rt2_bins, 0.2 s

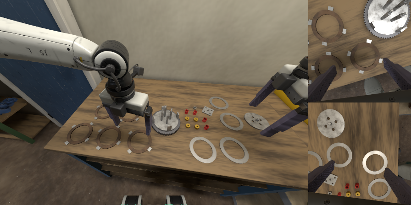R 373 -382 155, 0 0 -100, -94 35 0, 128. L 361 83 107, 0 0 -100, -31 -95 0, 121. Base. Head 0 46. Camera 151 0 456, 70 0 -72, 0 -100 0

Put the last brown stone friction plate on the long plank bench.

0 128 128 128 128 128 128 0 143 156 152 128 128 128 13 128 128 128 128 128
